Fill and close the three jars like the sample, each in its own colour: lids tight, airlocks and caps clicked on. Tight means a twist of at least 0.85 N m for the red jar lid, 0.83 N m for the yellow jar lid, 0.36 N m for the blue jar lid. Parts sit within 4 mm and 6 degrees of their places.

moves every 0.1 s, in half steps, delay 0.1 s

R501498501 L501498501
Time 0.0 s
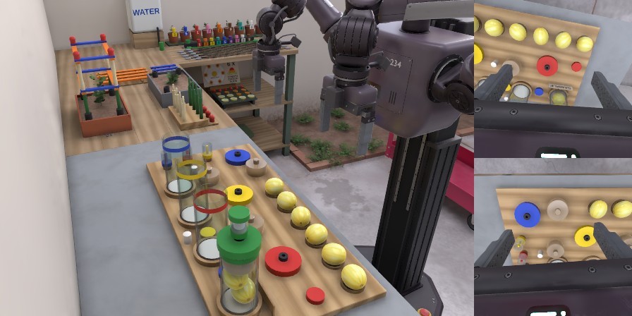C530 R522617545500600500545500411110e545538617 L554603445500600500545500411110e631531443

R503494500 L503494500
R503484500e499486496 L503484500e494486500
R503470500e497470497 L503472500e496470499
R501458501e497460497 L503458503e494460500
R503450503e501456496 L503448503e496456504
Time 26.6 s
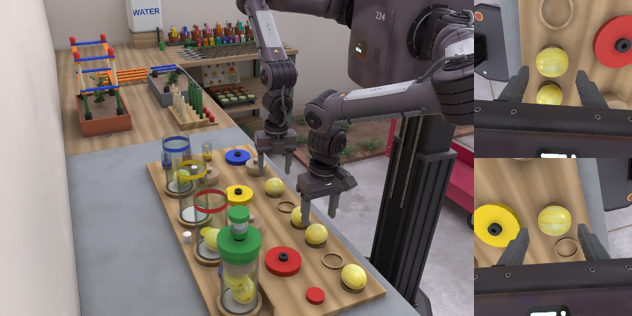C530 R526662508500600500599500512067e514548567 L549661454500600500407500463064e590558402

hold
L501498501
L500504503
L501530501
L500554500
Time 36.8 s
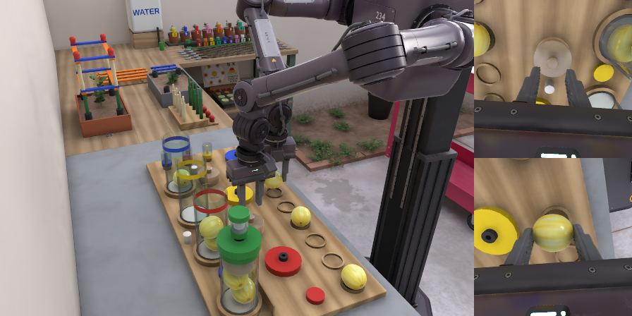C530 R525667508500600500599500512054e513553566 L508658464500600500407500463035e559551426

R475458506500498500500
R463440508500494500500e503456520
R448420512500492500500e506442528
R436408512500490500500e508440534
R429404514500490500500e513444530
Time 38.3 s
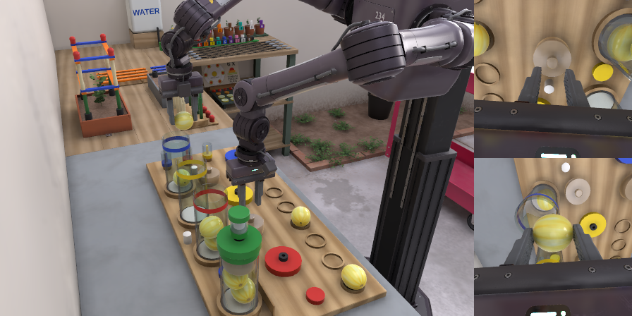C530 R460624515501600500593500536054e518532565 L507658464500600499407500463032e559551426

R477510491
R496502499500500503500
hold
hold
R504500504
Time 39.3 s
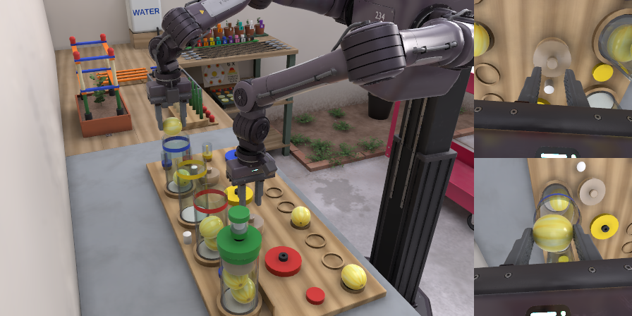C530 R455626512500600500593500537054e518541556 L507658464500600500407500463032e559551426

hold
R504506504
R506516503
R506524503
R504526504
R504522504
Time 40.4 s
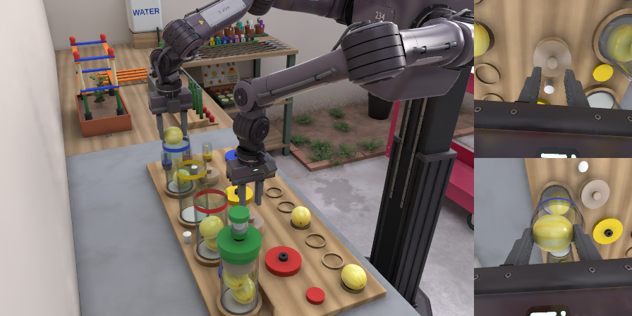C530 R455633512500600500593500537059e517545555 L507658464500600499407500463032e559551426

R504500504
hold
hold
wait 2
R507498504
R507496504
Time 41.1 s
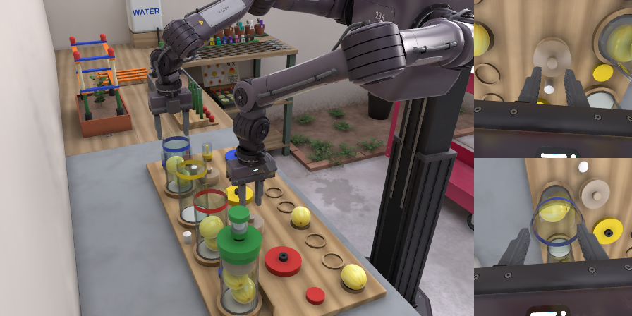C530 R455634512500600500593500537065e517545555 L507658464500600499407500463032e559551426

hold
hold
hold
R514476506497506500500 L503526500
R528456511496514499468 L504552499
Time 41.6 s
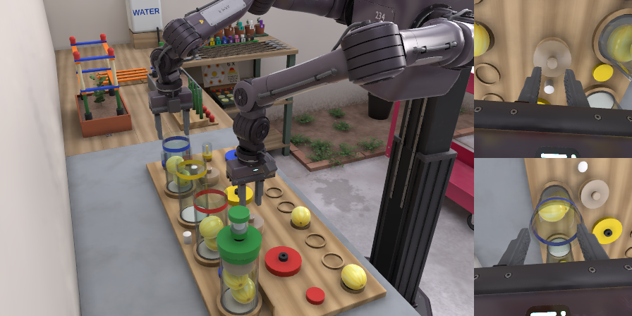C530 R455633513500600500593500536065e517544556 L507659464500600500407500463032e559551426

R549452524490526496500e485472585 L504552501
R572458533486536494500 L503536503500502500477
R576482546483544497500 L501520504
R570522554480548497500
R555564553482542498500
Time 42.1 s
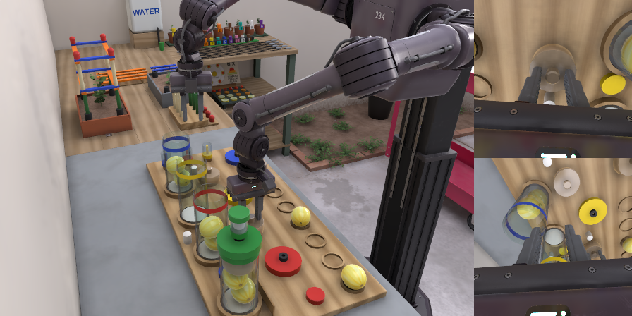C530 R470624520500599488600501506033e514538584 L508670464500600500407500464031e557557428

R537594545486530500500
R522610528493518499500e501556535 L501500499
R514614509e493552496
R507594496e489544480
R503564492
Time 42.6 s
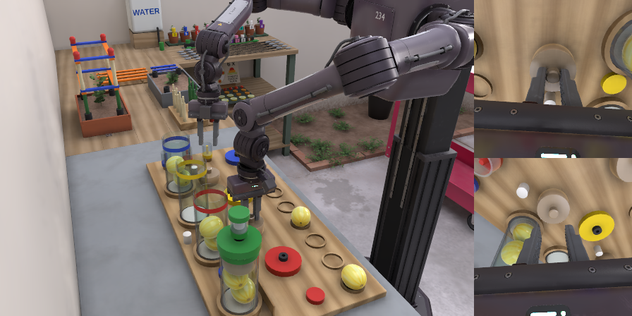C530 R478652529498598480599499485033e515552602 L508670465500600500407500464019e557557428

R503534494
R504512499
hold
hold
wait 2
R500498497
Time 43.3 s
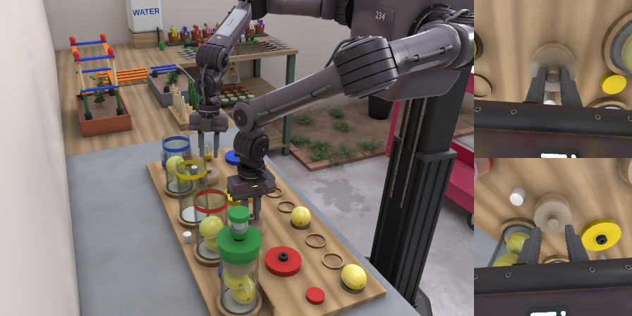C530 R478658528497598480599500486033e514557600 L508670465500600500407500464019e557557428

R499498496
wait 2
R503498500
hold
L501488499
L501462499
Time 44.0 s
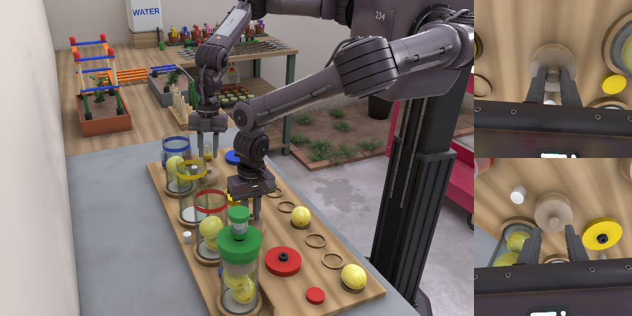C530 R477658527497598480599500486033e514557599 L508670465500600500407500464019e557557428

L500428500
L501398499e514442489
L500384497e516434493
L494382494500498500500e517440494
L487384487e516446499
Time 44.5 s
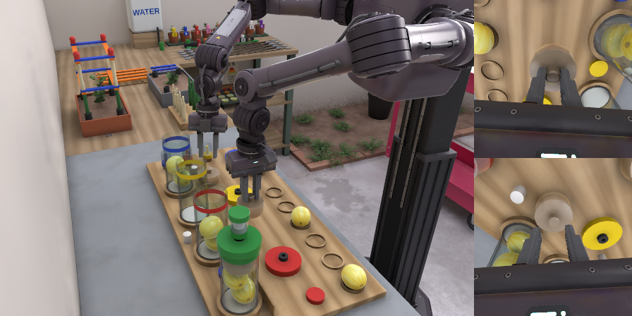C530 R477658527497598480599500486033e514557599 L507649464500600500407500464019e561546424

L480386480e513450504
L469396472e507454513
L454416459e496450530
L441446446e483466540
L430480437e467496544
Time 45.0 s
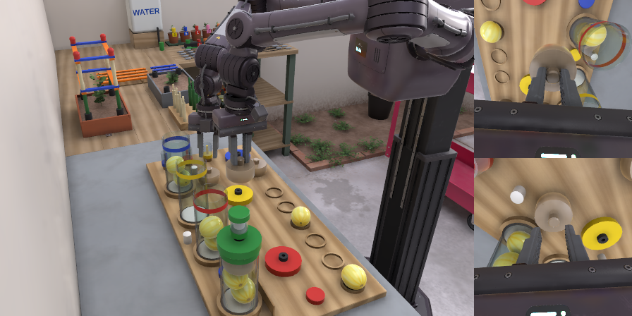C530 R477658527497598480599500486033e514557599 L499621457500600500407500463019e564531426

L435508443e460520542
L454518459e466524534
L476514476
L494504491
hold
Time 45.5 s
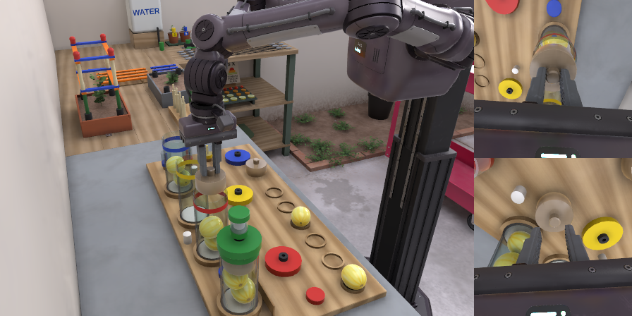C530 R477658527497598480599500486033e514557599 L484622444500600500407500463019e558533434

hold
hold
hold
hold
L504498499
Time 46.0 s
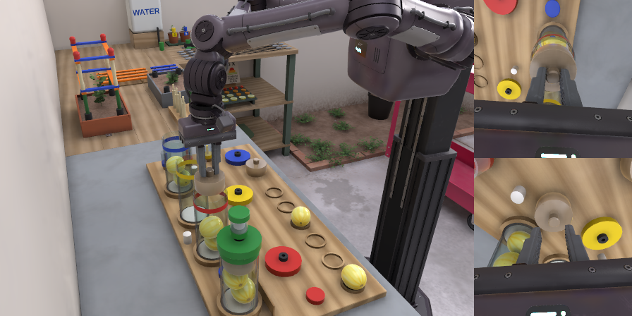C530 R477658527497598480599500485033e514557599 L484622444500600500407500463019e557533434

hold
hold
hold
L504502501
L504508501
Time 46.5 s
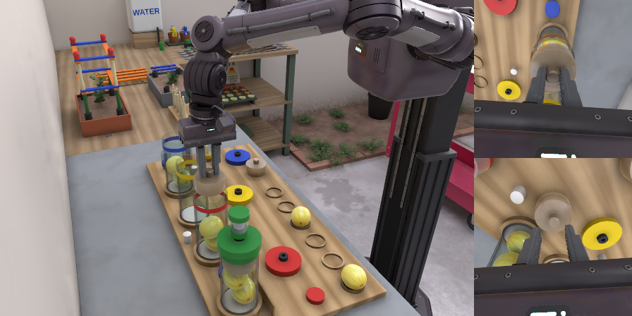C530 R477658527497598480599500486033e514557599 L484622444500600500407500463019e557533434

L504510501
L504508501
L504512501
L504518501
L503534500
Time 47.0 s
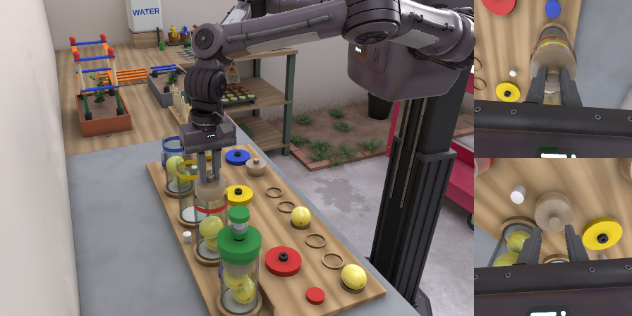C530 R477658527497598480599500486033e514557599 L484626444500600500407500463019e557535434

L503548500
L504554501
L506550503
L507536501
L506522500501500501510
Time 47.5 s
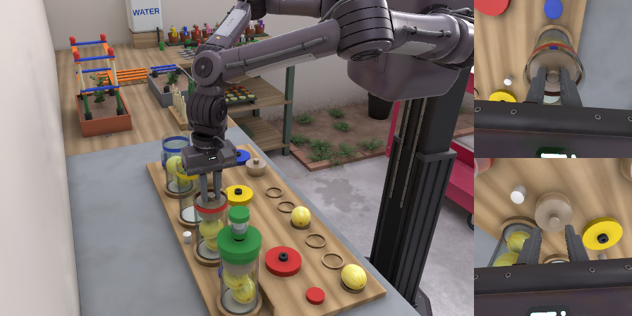C530 R477658527497598480599500486033e514557599 L484640444500600500407500463019e555542433

L503508500500500500508
L504502501
L504502501500500500500
hold
L503498500
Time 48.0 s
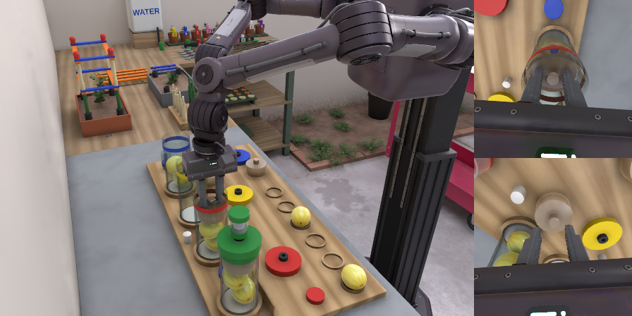C530 R477658527497598480599500485033e514557599 L484642444500600500407500463027e555544433

hold
hold
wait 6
R504526493 L506474500
R503550486 L506450500
R503552486499500501500 L507442499500498500500
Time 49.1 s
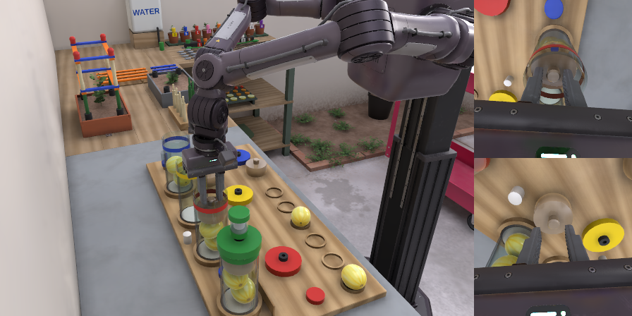C530 R478662526498598480599499486033e514558598 L485638444500600500407500463027e555543433

R501536490499500501476 L517448497500490500540
R503520497 L547462490500470500540
L579480483500450500540
L601510476500430500540
L608538475500418500540e565530430
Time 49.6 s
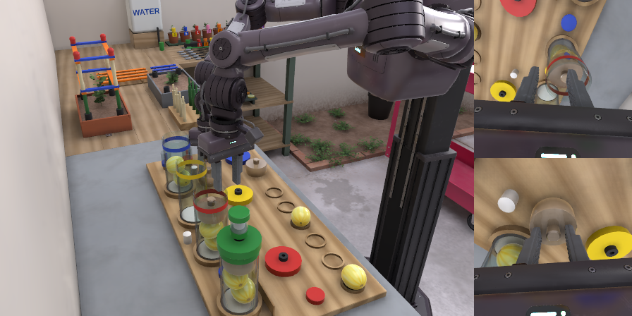C530 R477669524497598479599500486031e513564595 L496629441499600500421499438045e564537423

L599570478501428499540e558538442
L586588482501446499532
L575598485501470499500
L565598489
L547578493
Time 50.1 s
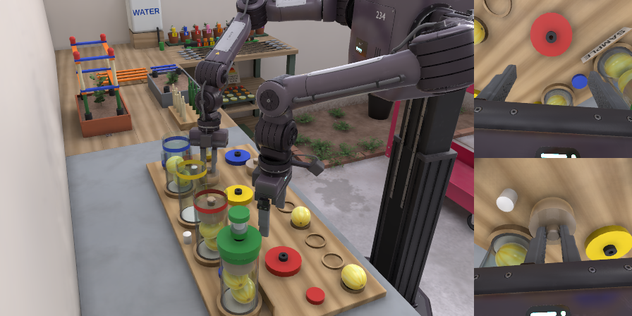C530 R477669524497598479599500486019e513564594 L520651436500600500461500408099e580548407

L527552496
L513524499
hold
hold
hold
hold
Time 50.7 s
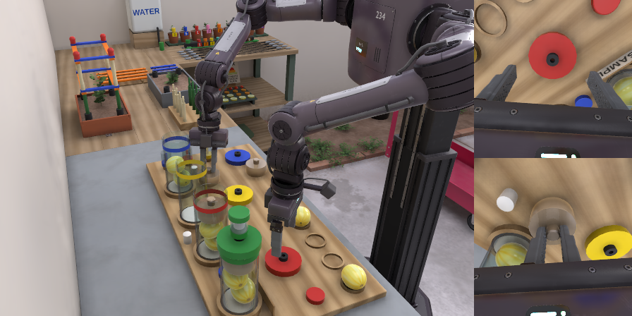C530 R477669524497598479599500486019e513564594 L526661434500600500460500408099e583554405

hold
L500498503
hold
L500498503
Le487492507
hold
R503494503
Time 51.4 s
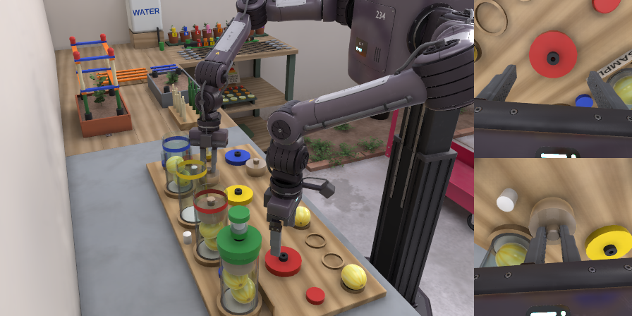C530 R477669524497598479599500486019e513563594 L525660435500600500460501408099e582553406

R507468507500498500500
R511434509500494500500
R521400513500486500500
R525380517500478500500e510436535
R514370509500472500500e508432517
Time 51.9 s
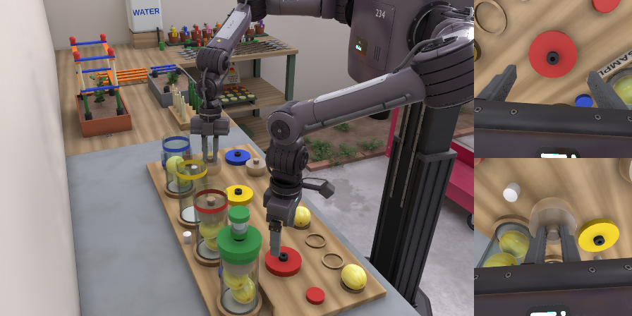C530 R480657526498598479600500491019e514556600 L525661435500600500460501408099e582552406

R499370496500470500500e506434494
R482372484500470500500e503434475
R473382479500470500500e500440455
R463406472500474500500
R453442467501478501500
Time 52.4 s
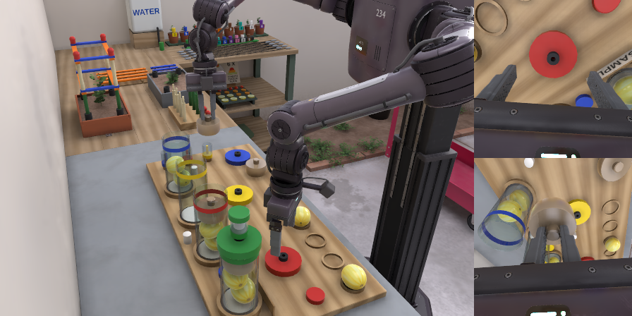C530 R478623524504598479598500518019e516538599 L525660435500600500460500408099e582552406

R434486461501480501500
R420520459500482500500e491516374
R429530469499486501500e496524385
R449520480
R477508494500498503500
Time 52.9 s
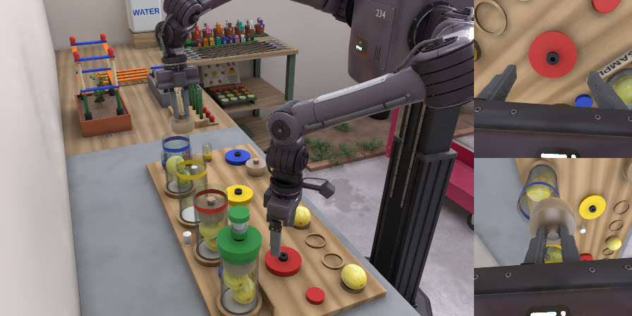C530 R460620514508598481593499536019e515537573 L525661434500600500460501408099e582552406

hold
R506496506
R504498504
hold
hold
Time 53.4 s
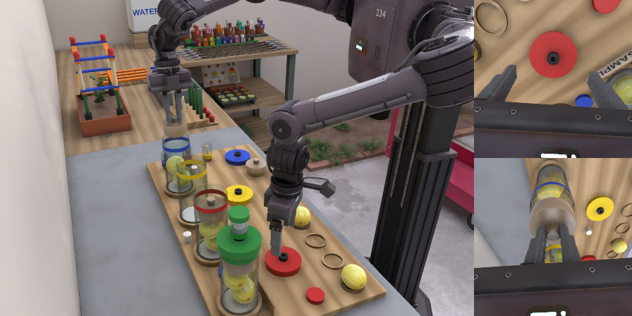C530 R456621513507598481593500537019e515539568 L525660435500600500460500408099e582552406

hold
R506498506
R507498507 L503498503
hold
hold
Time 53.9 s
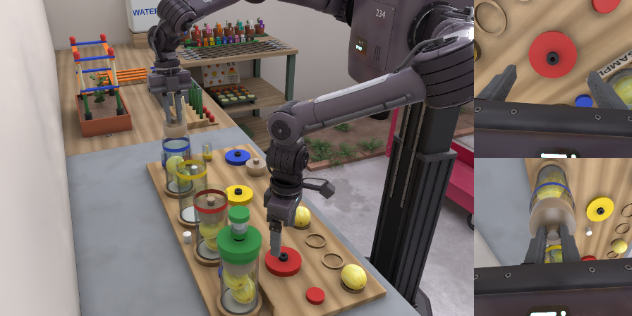C530 R456621513507598481593500537019e515539569 L525661435500600500460500408099e582552406

hold
R503502503
R503508503
R504510504
R504510504
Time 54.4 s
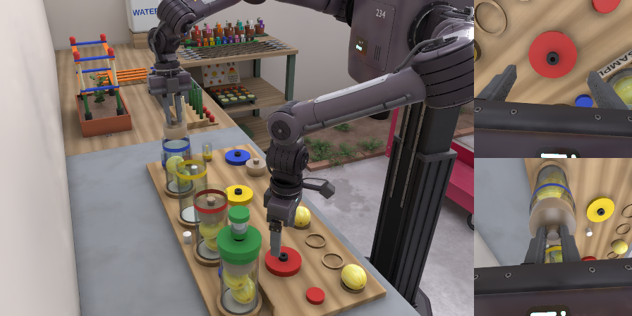C530 R456623513507598481593500537019e515540568 L525661435500600500460500408099e582552406

R504512504
R506520503
R504534504
R504548504
R504554504
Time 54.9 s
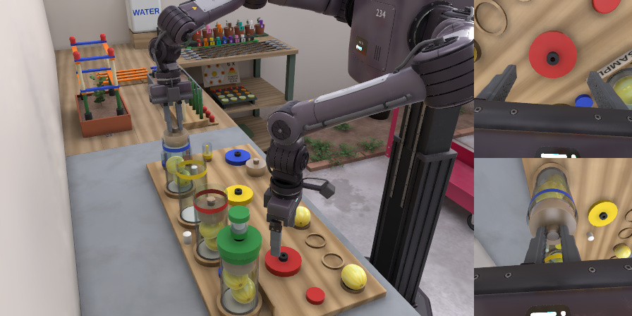C530 R456630513507598481593500537019e514543569 L525661435500600500460500408099e582552406

R506550503
R506536503
R506522503499500501510
R504510504499500501508
hold
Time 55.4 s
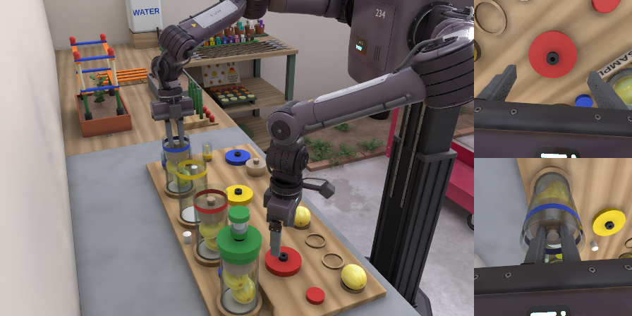C530 R456641513507598481593501537019e513550568 L525661435500600500460500408099e582552406

hold
hold
hold
hold
hold
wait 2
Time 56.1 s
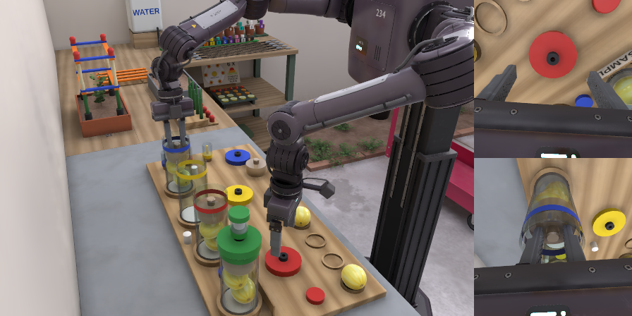C530 R457641513507598481593501537027e513550568 L525661435500600500460500408099e582552406

R503476508 L504522501
R501454513 L507548501
R501444516503494500500 L507562501499500501500
R508444517507484501540 L503564503e483548511
R525444520516460510540 L501552501
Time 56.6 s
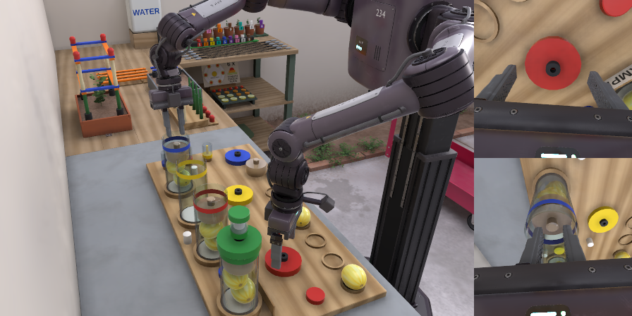C530 R456632515507598482592500540027e513545570 L526671435500600500460500408099e581557407

R544450524524436516540 L503534500500500500475
R554466529528424523540 L503514503
R554484529525418528540
R551510526520418531540e508472537
R544532521515420533540e498502547 L501498501
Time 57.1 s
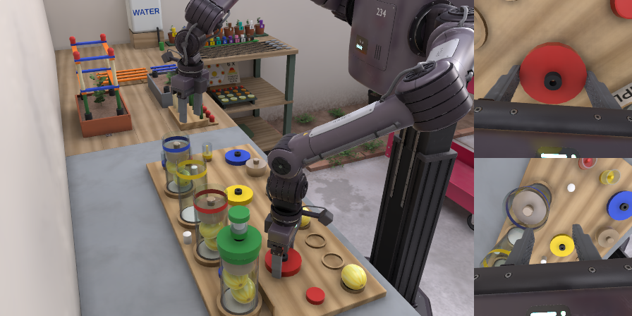C530 R468623521490599504548501588060e517528574 L526678434500600500460500408086e579563408

R537552514510428533537
R535568510504440527500e489530537
R535590507501466516500e477572531 L501498501
R530602507e476588513
R518588507e484566493
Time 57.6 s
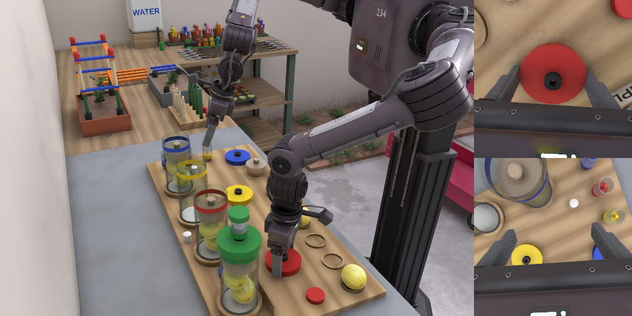C530 R478642524466594500498500600104e515535586 L526678435500600500460500408086e579563408

R508560503e493536490
R504528501
R503508503
hold
hold
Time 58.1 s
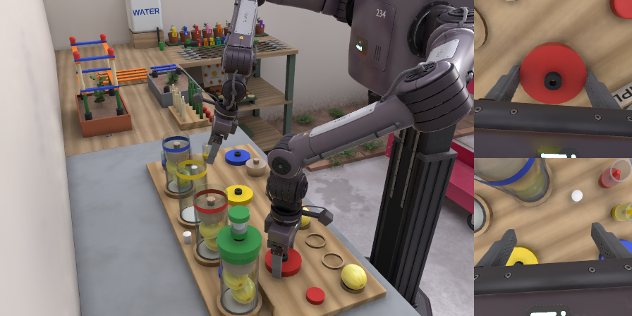C530 R479654524466594500499500600104e513545584 L526678434500600500460500408086e579563408

hold
hold
R500498500
R500496500
hold
hold
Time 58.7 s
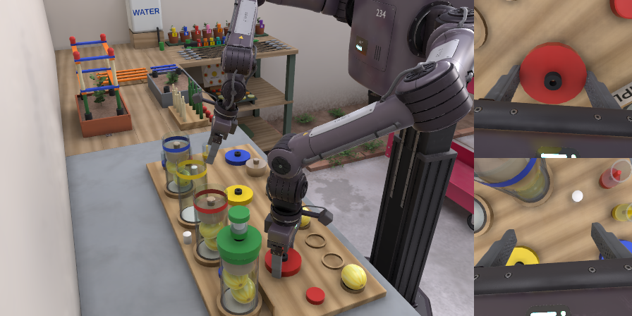C530 R479653524466594500499500600104e513545584 L526678434500600500460500408086e579563408

hold
R514496477500492506500 L499466504500496500500
R529492446499484513500 L493432507500490500500
R541488414496472527500 L483402511500480500500e500458497
R549486393493458541500 L476386515500470500500
R550486380486448548500 L466378520500464500500
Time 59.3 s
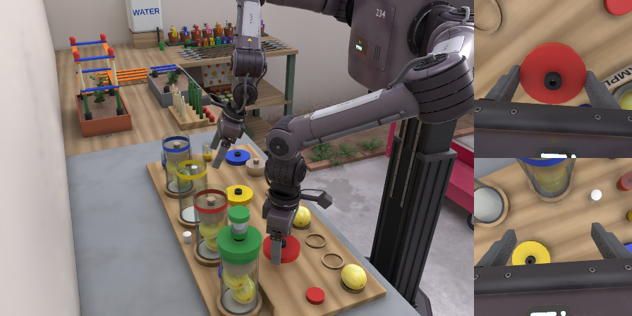C530 R484652513457590494486500599104e513544577 L524665436500600500468500405086e581557406

R547488374480444551500e506522443 L459382524499460499500e477456517
R539490377474444548500e504530459 L453390529499458499500e462438530
R532492384472448542500e512514449 L450398532500460500500e456426541
R519494391472456537500 L445414532500464500500e455430548
R508500394473460530500e526514421 L438434531500466500500e447454555
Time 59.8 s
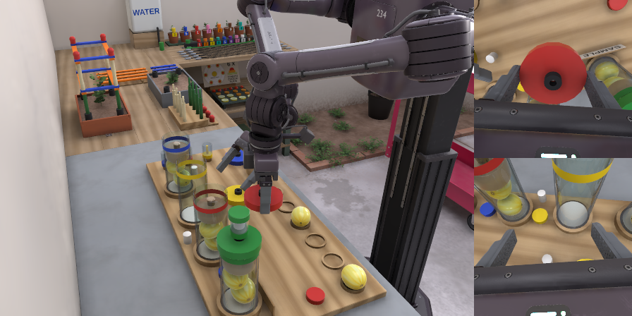C530 R495650478436560451440501580104e515549561 L512634442500600500505500400086e576542411

R499504402477466523500e511554463 L426458522500468500500e442468563
R488506433484478513500e501562493 L408490507500470500500e428496575
R482506462490488507500e501544496 L404510497500474500500e429518573
R489504486e503522497 L429520491500484500500e446528559
R499500499 L460516488500494503500
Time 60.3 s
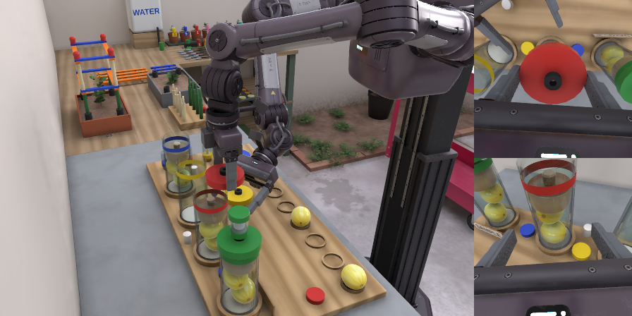C530 R494651456442538428422500563104e518558550 L490626446501600500534500406086e559536429

L489508491
L501500499499500501500
hold
hold
hold
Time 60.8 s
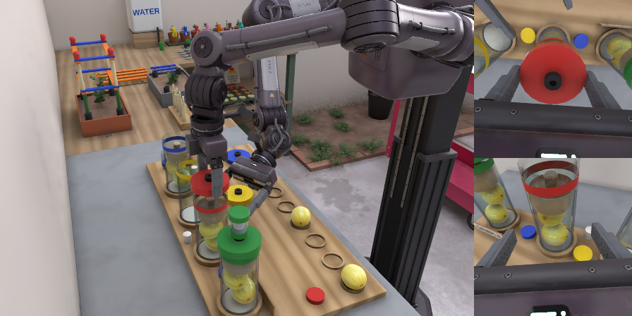C530 R494651456443538427421500562104e518559550 L484629444500600500537500407086e556538433

hold
L504500501
R501498501 L506500503
hold
hold
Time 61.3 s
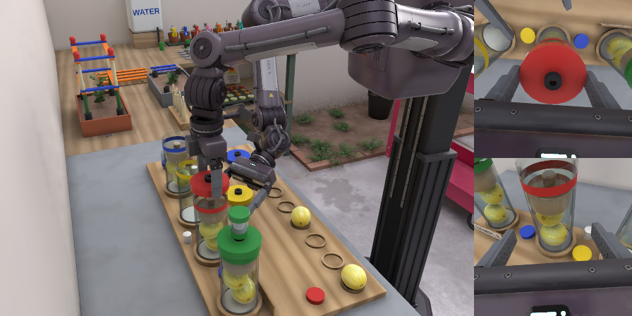C530 R494652456443538427422500562104e518559550 L484629444500600500537500407086e556538433

hold
R486508483e499536507 L503508503497500506500
R472520463e503562508 L504516501496500513500
R462526453e511570500 L504516501496500513500
R461524449e518572493 L504510501497500508500
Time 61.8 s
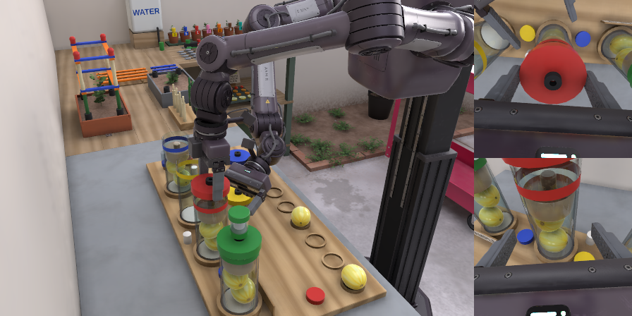C530 R489655450443538427422501562104e518565551 L484632444494600498537500407086e558539430

R465522456e523568492 L501506501
R472518466500500500460e524558487 L499500501
R486510483500500500460e517538494 L496498501
R497502497500500500460e507520499 L499500501500500497500
Re503510500 L501502501501500493500
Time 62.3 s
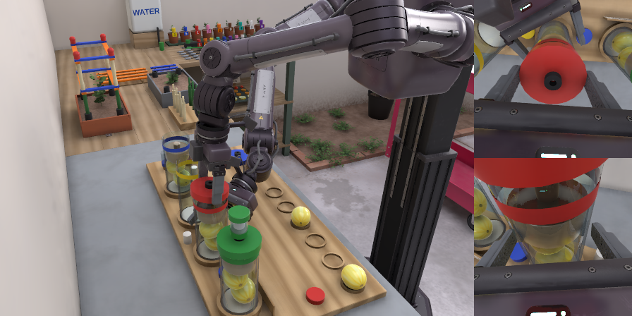C530 R482660440443538427422500562104e523580549 L484633443492600497537500407086e559539428

L501506501504500490500
R501498501500500500463 L503514503503500492500
L503518503503500494500
L503510503
hold
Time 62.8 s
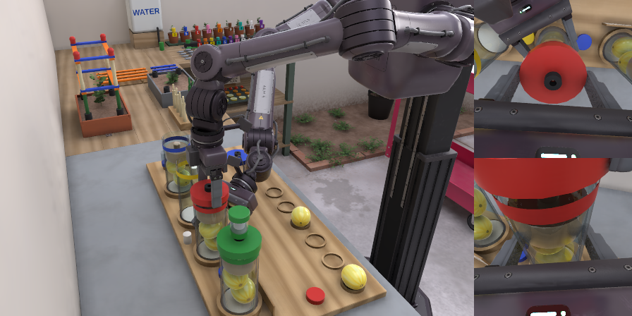C530 R481660441443538428422500562077e523581549 L484635444499600500537500407086e555542432

L503510503500500497500
L503510503
hold
L506510503501504499500
L504510501501524499500
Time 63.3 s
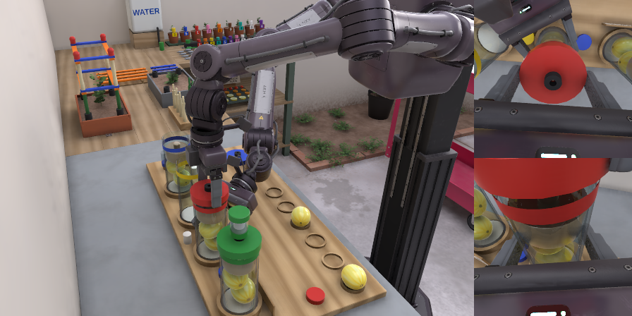C530 R481660441443538427422500562077e523581549 L484635444499600500536500407086e555542433

L503510503500550497500
L503510503500578497500
L503510503499598499500e494498511
L504510501499608499500e494504508
L504510501499610499500e493512507
